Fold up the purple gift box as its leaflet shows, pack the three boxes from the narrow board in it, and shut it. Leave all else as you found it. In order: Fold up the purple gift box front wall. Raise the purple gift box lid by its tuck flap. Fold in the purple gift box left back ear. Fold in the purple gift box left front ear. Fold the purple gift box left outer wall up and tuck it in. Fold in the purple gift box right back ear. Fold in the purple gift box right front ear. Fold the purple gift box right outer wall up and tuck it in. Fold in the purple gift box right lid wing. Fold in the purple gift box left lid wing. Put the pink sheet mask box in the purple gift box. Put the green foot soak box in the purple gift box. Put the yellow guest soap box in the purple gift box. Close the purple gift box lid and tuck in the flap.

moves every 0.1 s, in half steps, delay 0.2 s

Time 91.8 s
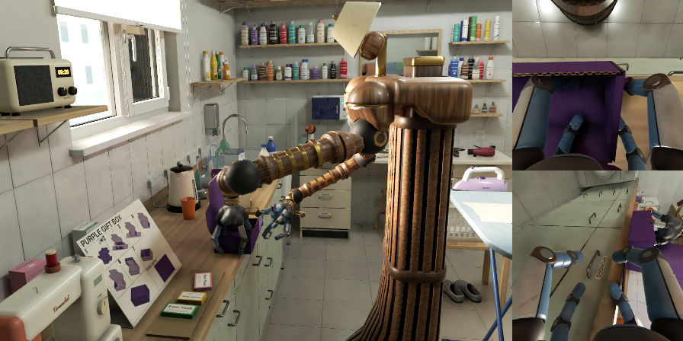C514 R510699761449537422427434517076t500451679i550500678m497546677r451500679e637623830 L470686679499600498557499418093t500557679i557501678m500444679r443500679e486589580

R450400476534452486500m502504502e352392560 Li506498503
R434404464536454488500e348428531 Lm506485503
R417414452535458492500r494505502e345474503
R416438438527474493500r498502500e363494487
R419456431518490498500e375488480
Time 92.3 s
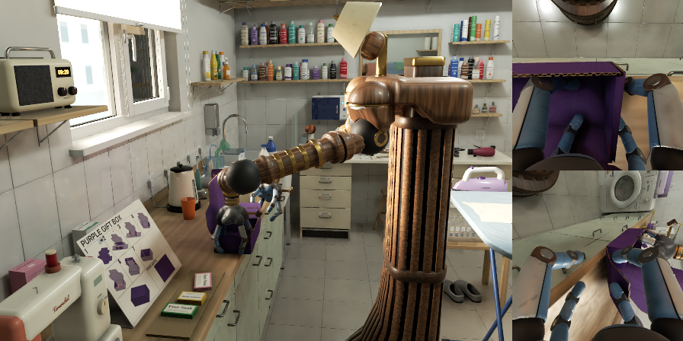C514 R499674754481562424421445474080t500451679i550500678m501550680r452499679e601601842 L470686678499600498557499418094t500557679i558500678m500443679r443500679e486589580

R438476423510498501500m500501500e402486481
R461490419e426496480
R480502431m500501499e450504482 Lm505485502
R490510447e462506484
R493518455504500500500m501503500
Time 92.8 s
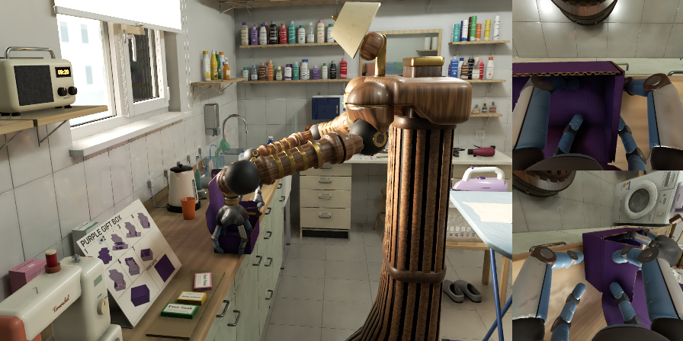C514 R482667735489571431422450462078t500451679i550500678m500549679r450500679e576599838 L470686678499600498557499418094t500557679i558500679m501443679r443500679e486589580

R495524459512500497500i501500501
R496524467529502495500 Lm505485503
R497520475543500493500m500502501
R498518480553500492500m500500501r501500500
R498522482559500493500i501500501m499499500e367388429
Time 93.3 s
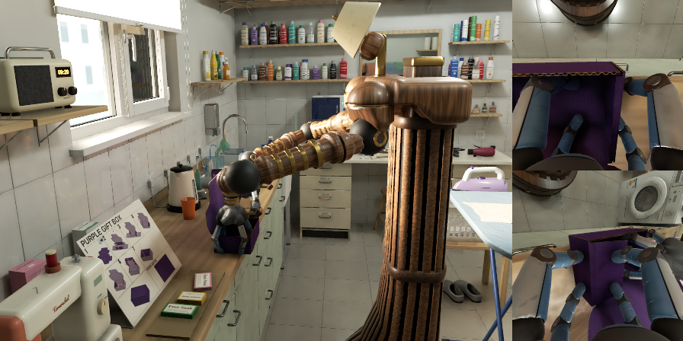C514 R481672726491581442421459456080t500451679i549500678m501551678r450500679e560588833 L470687678500600498557498418095t500557679i557500679m500443678r443500679e486589580

R496522481561500491500e369422409 Li505499504
R496518483561500491500i501500501e386480401
R499512490543500495500m500499500e429504432 Li505500504
R500506498e471508469
Ri499500499 Lm504485503
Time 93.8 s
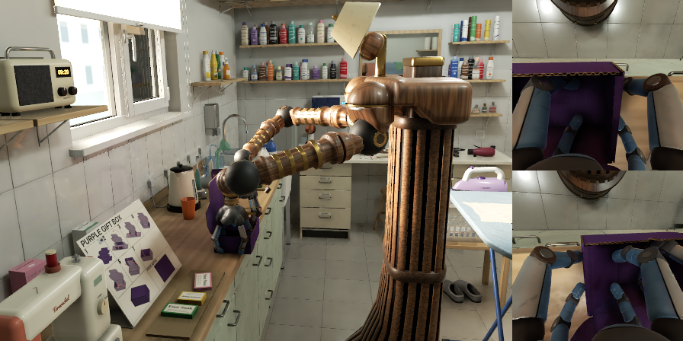C514 R480677723499599489419493442081t500449679i550500680m500550679r450499679e531573814 L470686678500600498557499418095t500557679i558499679m500442679r443500679e486589580

Rr501502500 Li505501503
Rt500502499m499499500
R500502500502500500500i496500499m499496500r500501500
R498506502506500499500t500501500i495500500m499495500 Li505501502
R496510504508500499500
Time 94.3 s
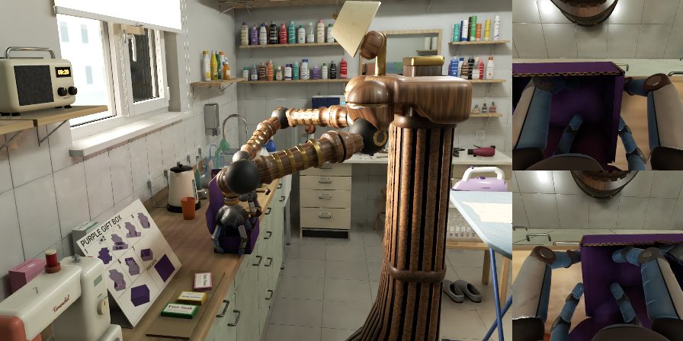C514 R480678723499600493419495442081t500450679i550500679m501550679r450500679e530573813 L470686678500600498557499418096t500557679i557499679m500442679r443500679e486589580

R496512504508500499500i496500500m500494500
R497512506508500499500i495500500m500495500 Lm503486502
R499514508506500499500t500499500i495500500m499500500 Lm503487503
R501516510t500501500i500499500m500499500
R501516510t500506498i493499497m500492497r508500498
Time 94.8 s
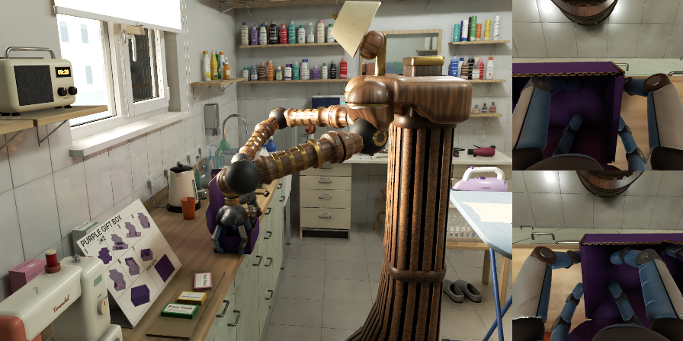C514 R479680724500600499419499442074t500451679i544501679m500544679r450500679e527573809 L470686678499600498557499418096t500557679i557500679m501442679r443500679e486589580

R501514508
R503512508
R503510508i497500499 Li505501503m502487503
R501510506i498500500
R499510506
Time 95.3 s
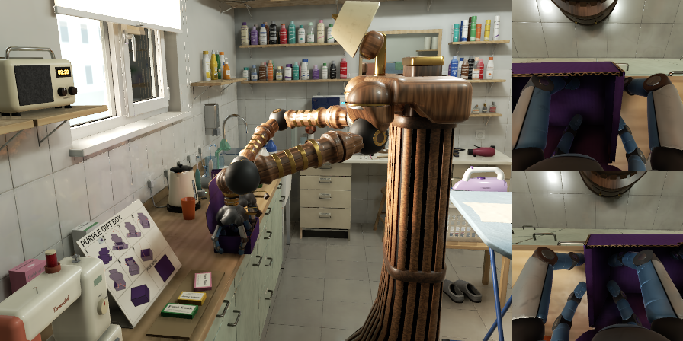C514 R480684726500600500419500442062t500456677i538500677m501538677r458500677e528576810 L470686678499600498557499418095t500557679i557500679m501442679r443500679e486589580

R502508504t500501500i498500500m499498500r501500500
R502504504t500502500i497500499m499497499r503500499 Lm502488503
R502504504t500503500i496499499m499495499r504500499
R501506506t500503499i495499498m499494498r504500499
Rt500503499i493499498m499493498r504500499e496496498
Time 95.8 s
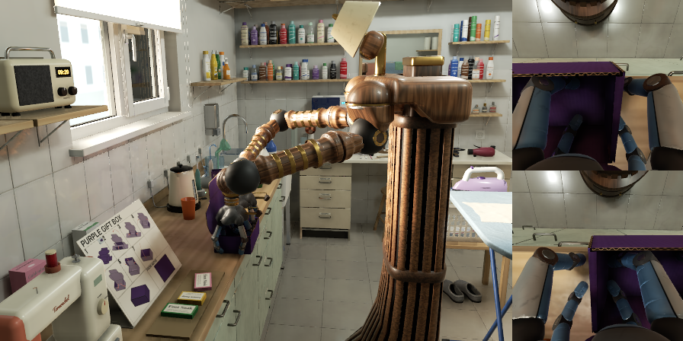C514 R480685727500600500419500442060t500458677i538501677m501537677r459500676e529576811 L470686678499600498557499418095t500557679i557500679m501442679r443500679e486589580

R501508506i492499497m498492497r504500498
Rt500503499i491498497m498491497r504500498 Li506502503
R501508506i491498497m498490497r504500499 Lm501489502
R501510506t500503499i491498497m498491497r504500499
R501512506i491498496m498490496r504500499
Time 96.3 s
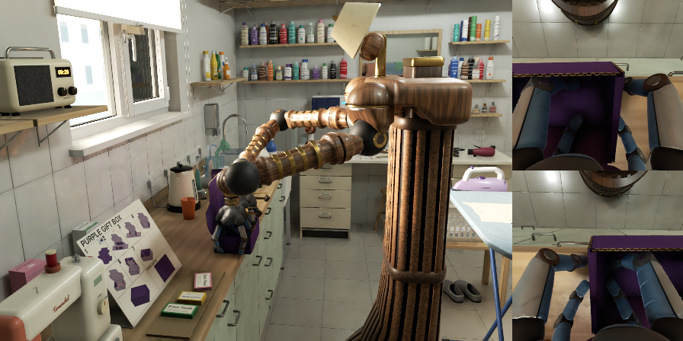C514 R480686727500600499419499442053t500462676i535502676m502535676r465500674e529576811 L470687678499600499557499418096t500557679i557500679m501442679r443500679e486589580

R501512508t500503499i490498496m498490496r503500499
R503514508t500503499i490498496m498490496r503500499
R501514510500502500500i490498496m498490495r504500498 Lm501490503
R501516512t500502498i490498496m498490495r505500497
R501518512500500500500t500502499i489497496m498489496r505500498 Li506503503
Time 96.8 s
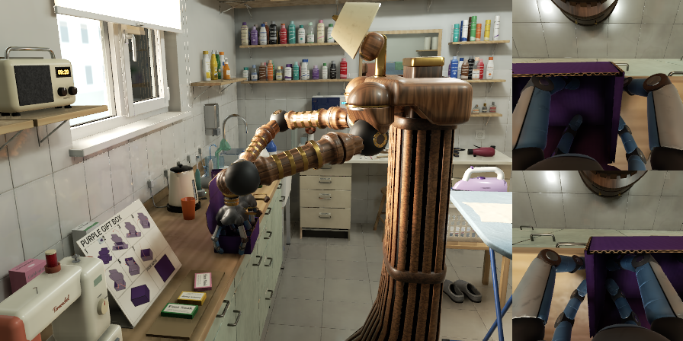C514 R480687726500600498419499442045t500466674i531502673m502530674r469500673e529578811 L470687678500600499557499418096t500557679i557499679m501442679r443500679e486589580

R503514510498500500500t500508498i484497495m497484495r510500497 Lm500490503
R503514510498500500500i484497494m497484495r510501497
R505514513498500500500t500507498i483497494m497483494r511501496
R505514513498500500500t500507497i482497492m496483492r511502495 Lm500491503
R503514510498500500500t500507497i482497492m496482492r512502495
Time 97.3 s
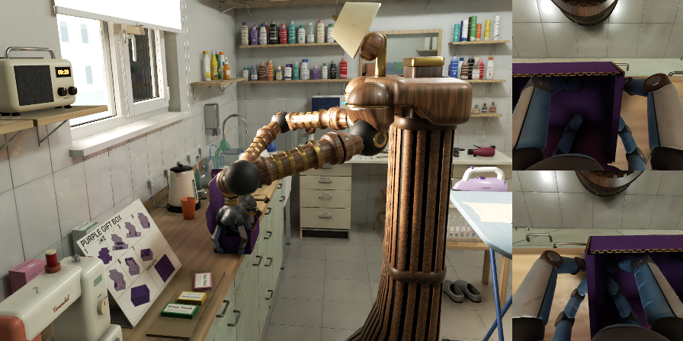C514 R479688727499600495419496442037t500471674i528503674m504527673r473498672e531579813 L470687678500600499557499418096t500557679i557500679m500442679r443500679e486589580

Ri482497491m496482491r512502494 Li506503503
Rt500505497m497484492
Rt500504498i488498494m498487493r510501495
Rt500508498i485498494m499485493r514501493 Li507502503
Rt500508498m499485493r515501493
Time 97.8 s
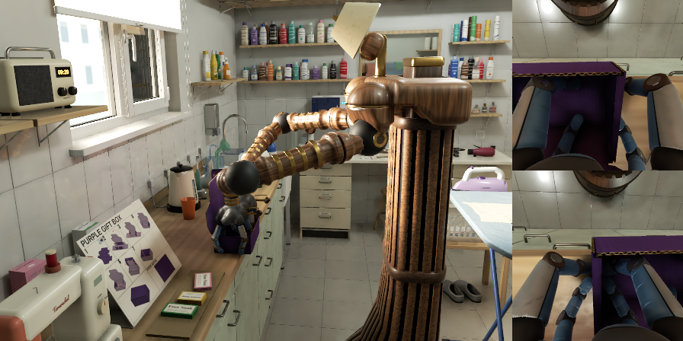C514 R480689728499600493419495442022t500476670i519502670m502518670r479498670e532580814 L470687679500600499557499418095t500557679i557500679m500443679r443500679e486589580

R502506504496500502500t500509497i486498493m498485493r516501492
R500504502492500501500t500509497i487499493m499486494r516502492 Li508502503
R500504502492500501500t500509496i486499492m498485492r516502491
R500506502492500503500i485498492
R500506502488500503500i484498491r515503490
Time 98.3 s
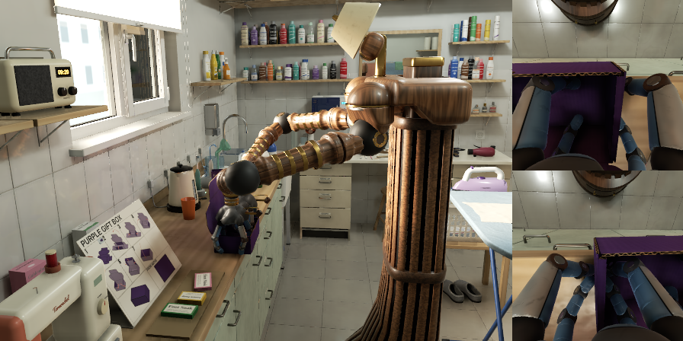C514 R480689728499600491419494442012t500482670i514502670m503513670r484497670e534581816 L470687679499600499557499418095t500557679i557500679m500443679r443500679e486589580

R500508502484500502500
R500508502484500502500t500508496i484498490m498484490r515504490 Li508502502
R500508502483500504500e534522524 Li509502502
R500508502486500502500e528518519
Rt499506498i483497489m497483489r515505490e515512510
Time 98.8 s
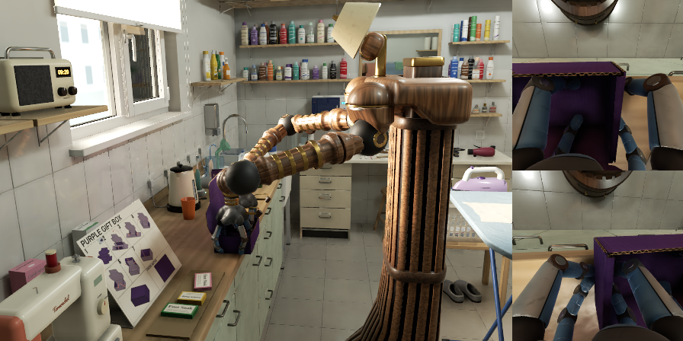C514 R480689728497598480419486443011t500483670i514502671m503513671r485496670e541585821 L470687679499600498557499418095t500557679i557500678m500443679r443500679e486589580

R498508500496500502500 Lm500490502
Ri482496488m497482488 Li508501503
R498508498504502500500
R498508496514502498500
R499508494521500496500
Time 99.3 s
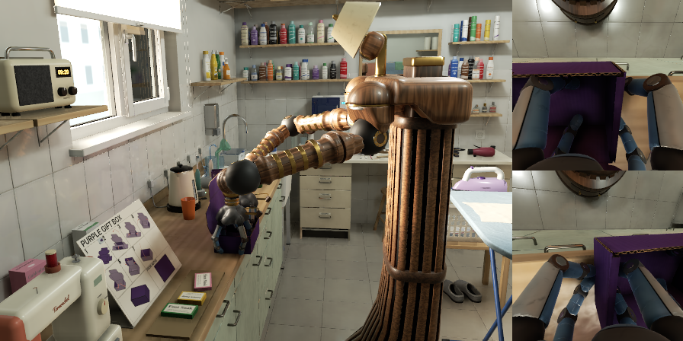C514 R480689728496597477419484444010t500484669i514503672m503514671r485496670e542585822 L470687678499600498557499418095t500557679i557500678m500442678r443500679e486589580

R499506494523500496500t499505498r515506489 Li509501504m500490503
R499506494518500498500
hold
hold
Rt499507496i484496489m497485490r514508490
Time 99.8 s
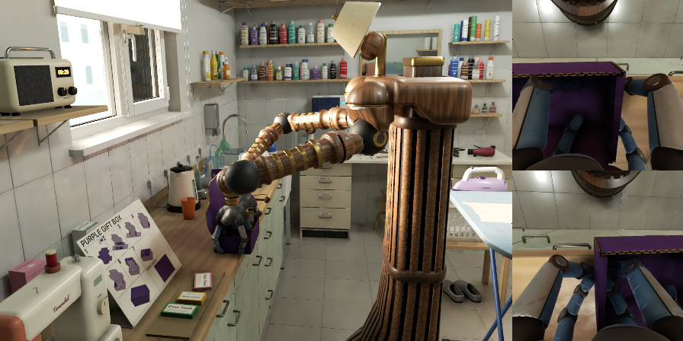C514 R480689728499600493419495442011t500482671i514502671m503512671r486495670e533580814 L470687679499600498557499418095t500557679i557500678m500442678r443500679e486589581

hold
L505524494
L503516494i510501504
R500504498 L502508496490498501500
R500498498 L502500498490496501500
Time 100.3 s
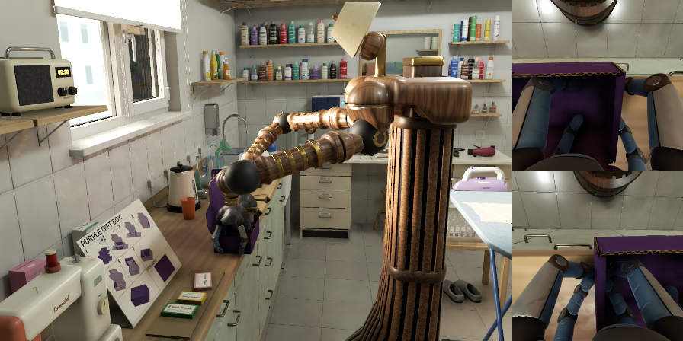C514 R480689728499600493419495442010t500482671i513502671m503512670r486495670e533580814 L470686678500600498557499418096t500557679i557499679m500442679r443500679e486589580

R492496499 L492496501i509503502m499493502
R478496502500502502500e489496489 L477498504m498495501
R467496504 L465500506496502502500i504501500m498498500
R463498506500504500500t499507496i484496489r514509489 L459502505i500500499m498500500e489490529
R463498504 L459502505498502502500i498500499m498502499e488490531
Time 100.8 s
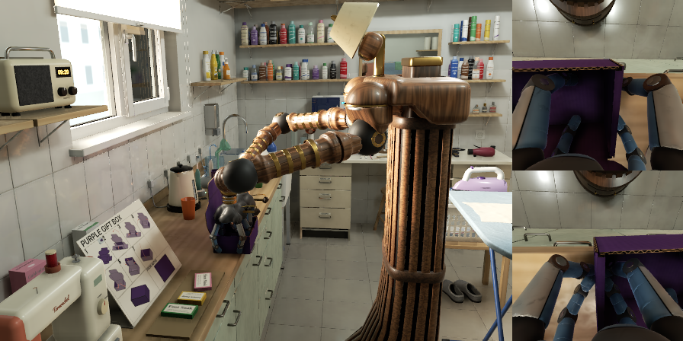C514 R476689729499600493419495442011t500482671i514502671m503513671r486496670e531579813 L467685679500600495558496419102t500557679i565502682m501436681r443500679e485588584

R463498504 L459502507498502502500i497500499m498504499e491498529
R471498505500502502500 L469502505498502502500i496499499m499505499e496506520
L486502500i496498499m499505499e496504516
Rt499504498i491498495m498492495r507504495 L498504500i495498498m500504499e499508508
Rt500500501i499500500m500499500r500499500 L504512498i495499498m500504499e499510510
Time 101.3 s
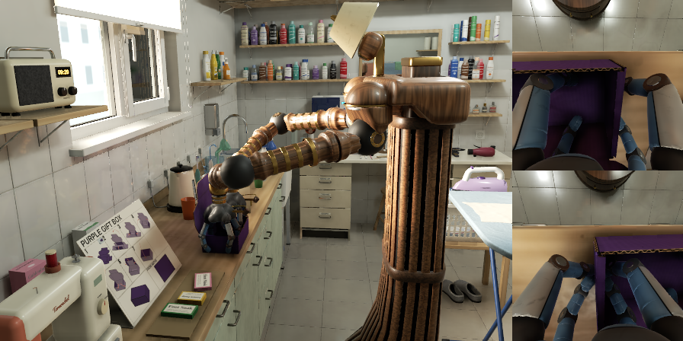C514 R467689730499600493417496444011t500482671i514502671m503513671r486496670e529580810 L456685680499600494557495418098t500557679i562501680m499439680r443500679e483586588

Rt500499500i501500500m500501500r499500500 L502520498i496499499
Rt500498499i501500499m500501499r498500500 L502526496i497499500m501503500
Rt500498499i501499499m499501499r497501500 L502528496
Rt500497500i502499499m499502499r497500500 Li498497501m503502501
R498490500t500486505i516498504m498517504r486502505 Li498496502m504502501
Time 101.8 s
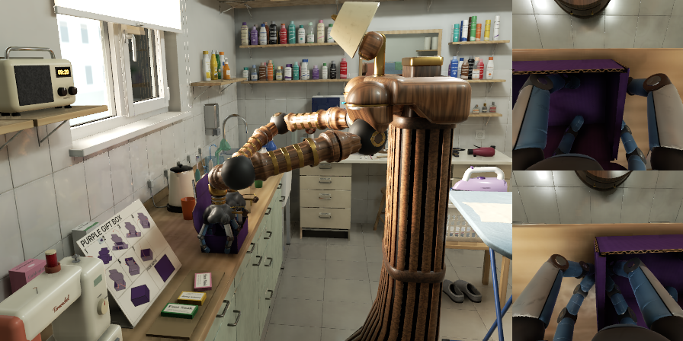C514 R467688730499600493417495444016t500480671i517502672m504516671r484495670e529580811 L456687681498600496557498418095t500557679i557502677m497443678r443500679e484588587

R498468500504500498500t500481506i526498506m497527506r480503507 Lm505502501
R498454498506500499500t500484505i523498506m497524506r481503507 Lm506502502
R498450496506500499500t500492503i512499504m498512504r487502505e491466493 Li498495503
R500450496t500497502r492502503e491464493 Li498494503m507501502
R498450498504500498500t500498501 L503526494m508501502
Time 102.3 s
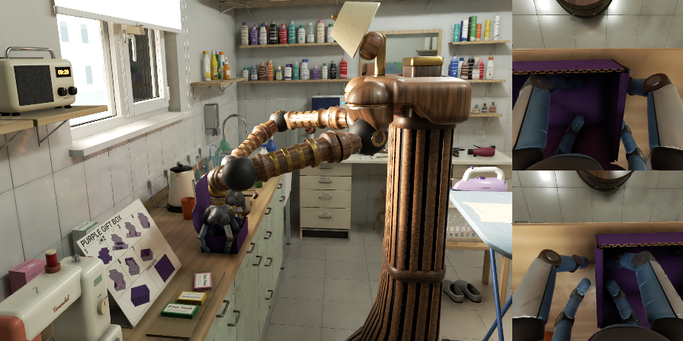C514 R467682730499600496417497444060t500461677i541500678m501541677r464499677e528574810 L456687681499600497556498417094t500557679i557503677m497443678r443500679e484588586

R500454502506500499500 Li498493502
R497458508 Li498493502m508501501
R500468516502498498500r499500500 Li498492502m508501501
R502476522 Lm509501501
R501484524 Li497492502
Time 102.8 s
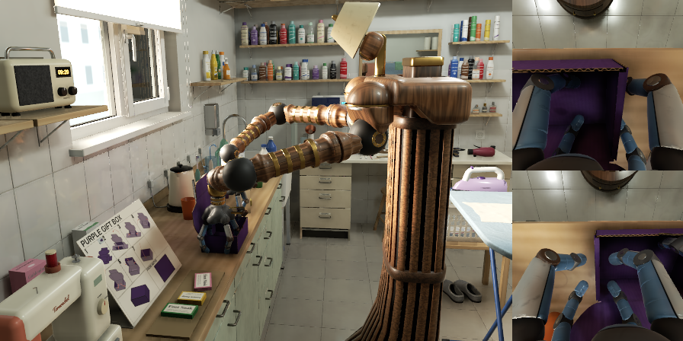C514 R467668732500600500418500443064t500458679i542500679m500542679r459500679e528566810 L456686681499600498556499417094t500557679i558502678m499443679r443500679e484588586

R501490524e513488513
R502498518 Li497491502
R501508510 Lm507500501
R500514502 Li497491502
R500514500 Li497491502m506499501
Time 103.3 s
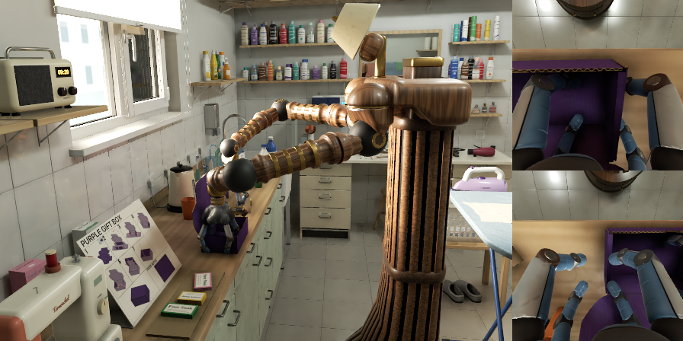C514 R467666737500600500418500443064t500458679i542500679m500542679r458500679e531564813 L456686681500600498556498417094t500557679i558501679m501444679r443500679e484589586

R500512500
R500512500 Li497491502m505499502
R500516500i500501500m500501500 Li497491502
R502520502 Lm504499502
R502522502i501502501m501502501
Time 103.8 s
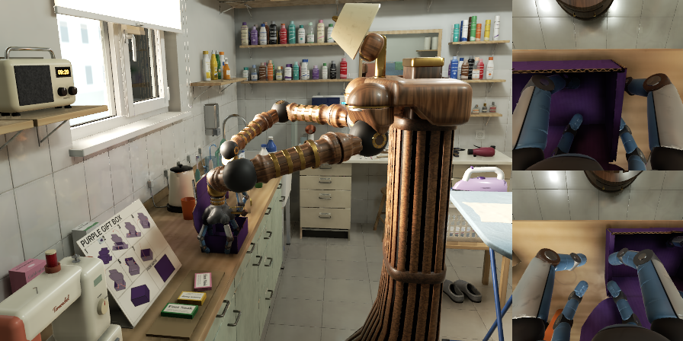C514 R467668737500600499418500443063t500458679i542499678m499541678r458500679e531566813 L456686681500600498556498417094t500557679i557500679m501443679r443500679e484589586

Rm502502502 Lm504499501
Ri502503502 Li498491501
R502518504m503503503
Ri502504503
Ri502504503m503504503 Lm504498501
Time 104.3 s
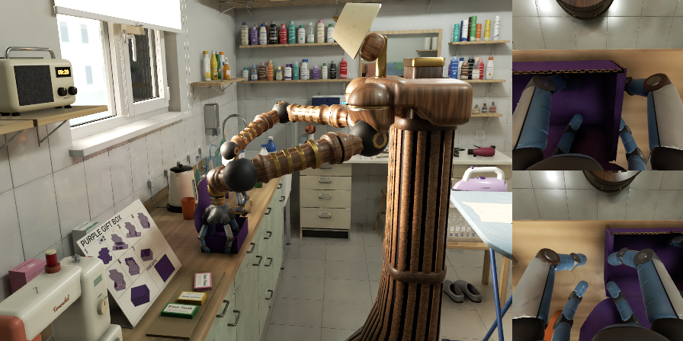C514 R467669737500600498418499443063t500458679i541498677m499541677r458500679e531567814 L457686681500600498556498417094t500557679i557500679m501443679r443500679e484589586

Li498491501m503498501
R506506517496500500500t500494500i509504502m503511502r494500500
R517482544482500502500t500493500i512504502m503514502r493500500
R520464569469500505500t500494500i511502501m501512501
R515460580461498508500i503499499m499502499r497500500e615528587 Li498491501
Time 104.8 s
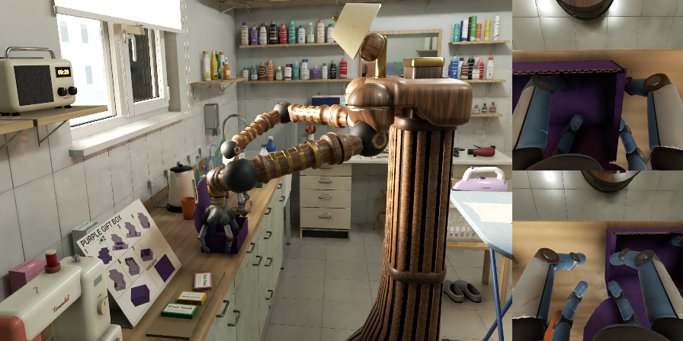C514 R468667741499600492418495443076t500453679i548502680m502549680r454500679e538568820 L456687681500600498556498417094t500557679i557500679m501443678r443500679e484589586

R498474576459498507500i498497499m498497499 Lm502498502
R472488567461500506500m498496499
R450498549473500505500
R435502527488500503500e483532486
R436500501500502500500m500499500e449498470 Lm502497502
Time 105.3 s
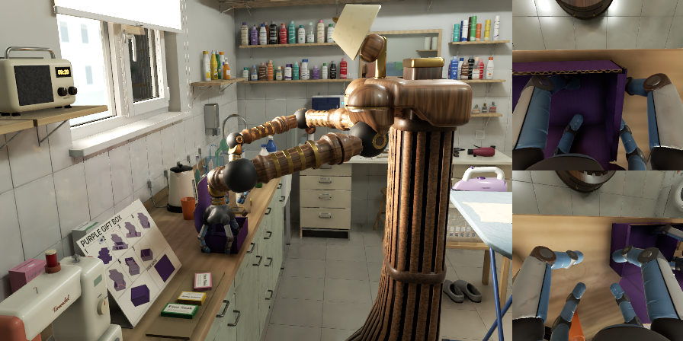C514 R465661758493591459420471448080t500451679i550500679m500550679r451500679e560581835 L457686681499600497556498417094t500557679i557500678m500444678r443500679e484589586

R448496480510502499500e440480465 Li500491502
R468494462518500498500e438468463 Lm502496502
R486492446525500497500
R514494451522500500500 Li501493502m502495502
R549498473511500507500 Li502494502
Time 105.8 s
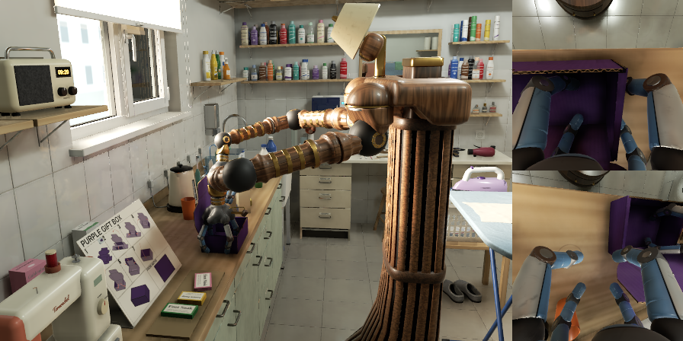C514 R453660753495595469419478446079t500451679i550500679m500549679r451500679e545575826 L456686681499600497556498417093t500557679i555498678m501444678r443500679e484589586

R572506490506502515500e548486536 Lm501495502
R574514486506500521500e552488536 Li502495502m501495502
R562516469510500521500e532490522 Li503496502m501494502
R546516453514500522500m503495499e500490500 Le493506525
R523508442516502522500m504495499e477492485 Li505497503e493508525
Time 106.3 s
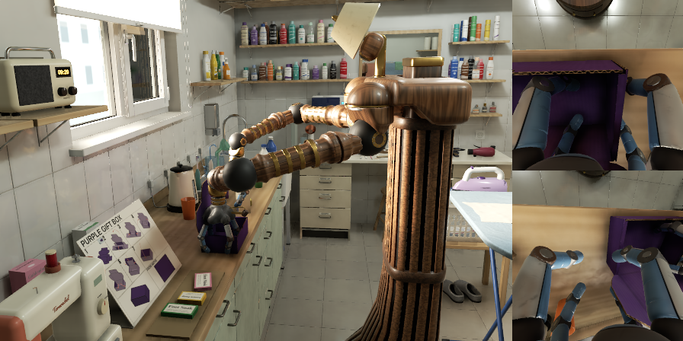C514 R469663746479596480422471444082t500451679i550500679m496552679r451500679e554570832 L457687681499600497556498417094t500557679i555498678m500444678r443500679e484588586

R501496438514502522500m505496499e461498473 Lm501494503e493508527
R481488439512500517500m505498499e446494464 Li506497503
R464486448511500509500 Li506498503
R450486458508500501500m502501500 Li506498503m500493503
R445490468503500490500m501503501 Li507498503m500492503
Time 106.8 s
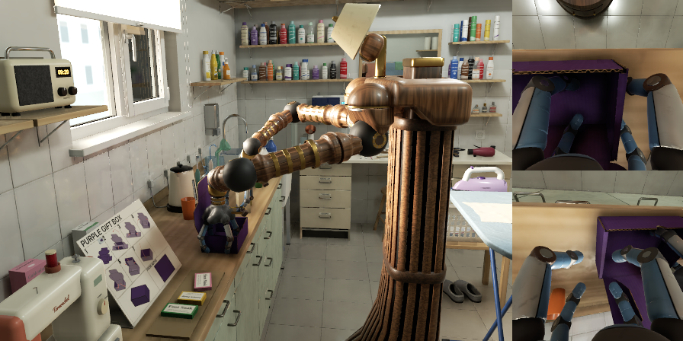C514 R466661733465593490426466442075t500451679i550500679m501545678r451500679e543568825 L456686681499600497556498417093t500557679i555498678m501444679r443500679e484589586

R448494478500500484500m500504501
R455498487498500482500m500505501 Li507498503m499491502
R468500494498500486500m499505501e473502475 Li507499503
R484500498m498505501e487498487 Lm498490502
R512500503501500506500m498506501
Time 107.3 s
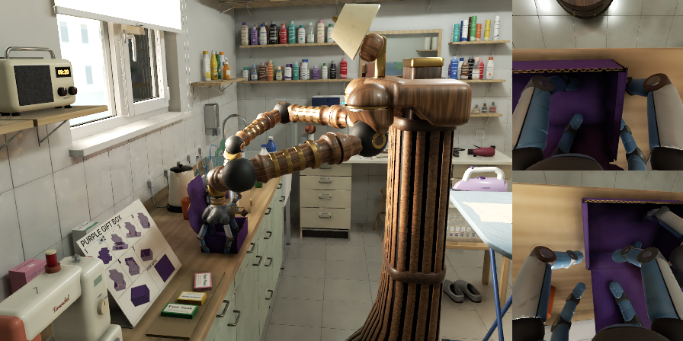C514 R454660728477597490422476442076t500451679i550500679m503546678r451500679e532567815 L456686681499600497556498417093t500557679i556498679m502444679r443500679e484588586

R543502509504500519500m497506502 Li508500503
R560502521504500521500m497505501 Lm498490503
R559504533502500514500e549500544 Li508501503
R541504543498500504500e550494542 Li509501503m497489503
R523502549493500491500m499500500 Li509502503
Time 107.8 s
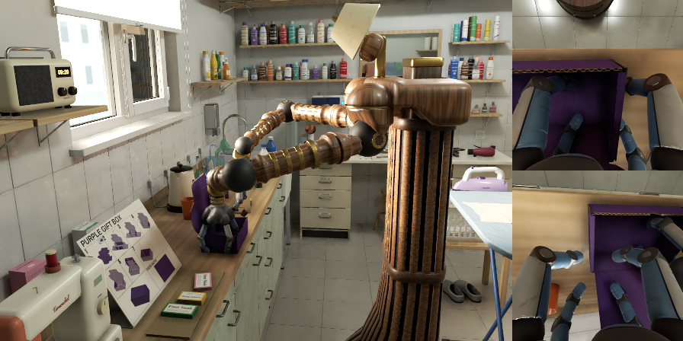C514 R465660733465593492426467441082t500451679i550500679m500552679r451500679e541566823 L456686681499600497556498417093t500557679i556498679m501444679r443500679e484589586

R504498551490498483500
R493498545487498476500m500499500 Li510502503m496488503
R490496531490498481500m501498500 Li510503503
R495498511495498489500
Rm501498500 Li511503503m496487503
